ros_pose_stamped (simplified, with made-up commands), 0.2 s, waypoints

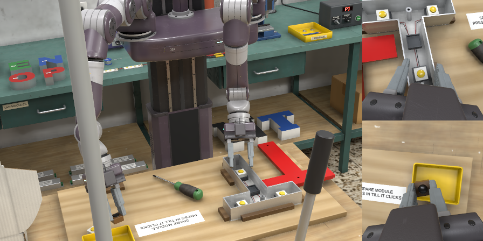R 563 -395 980, 45 13 -89, 27 -96 0, 27. L 402 26 940, 61 -21 -77, -33 -94 -1, 49. Base. Camera 1752 -547 1854, -85 25 -46, 30 95 -5
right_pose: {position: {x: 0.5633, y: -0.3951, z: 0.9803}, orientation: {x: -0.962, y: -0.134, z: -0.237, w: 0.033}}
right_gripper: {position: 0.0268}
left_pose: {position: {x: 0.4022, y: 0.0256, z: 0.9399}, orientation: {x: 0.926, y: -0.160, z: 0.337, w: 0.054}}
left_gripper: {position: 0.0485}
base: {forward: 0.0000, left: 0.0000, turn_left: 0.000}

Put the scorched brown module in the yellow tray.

right_pose: {position: {x: 0.5696, y: -0.4200, z: 0.9788}, orientation: {x: -0.964, y: -0.097, z: -0.245, w: 0.020}}
right_gripper: {position: 0.0000}
left_pose: {position: {x: 0.4023, y: 0.0253, z: 0.9360}, orientation: {x: 0.927, y: -0.159, z: 0.333, w: 0.060}}
left_gripper: {position: 0.0481}
